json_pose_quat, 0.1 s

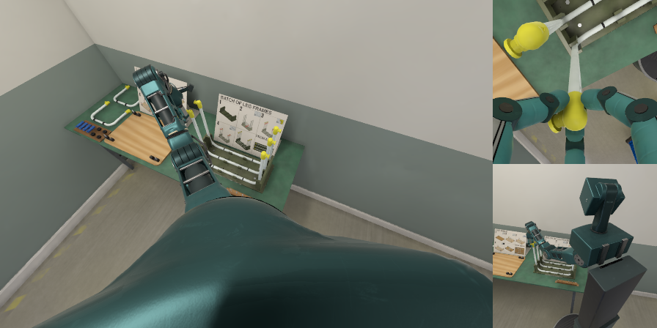R 660 168 371, 0 0 -100, -99 11 0, 15, tips 0 -15 152, 13 8 152, -15 8 152. Base. Camera 95 -13 899, 48 -10 -87, -20 -98 0
{"arm": {"position": [0.660, 0.168, 0.371], "rotation": [0.001, -0.668, 0.744, 0.000], "gripper": 0.015, "thumb": [0.000, -0.015, 0.152], "index": [0.013, 0.008, 0.152], "middle": [-0.015, 0.008, 0.152]}, "base": [0.000, 0.000, 0.000]}

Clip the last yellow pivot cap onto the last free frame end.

{"arm": {"position": [0.660, 0.168, 0.366], "gripper": 0.001, "thumb": [0.000, 0.005, 0.141], "index": [-0.012, -0.006, 0.135], "middle": [0.011, -0.007, 0.134]}}
